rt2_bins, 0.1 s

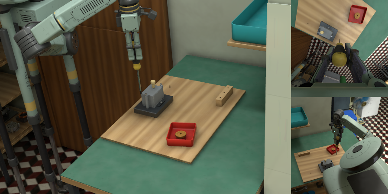R 644 -93 295, 0 0 -100, 46 -89 0, 31. Base. Camera 1503 -1283 1008, -49 70 -52, 85 52 -11

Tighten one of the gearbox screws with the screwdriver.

0 127 131 128 128 128 165 255 128 128 128
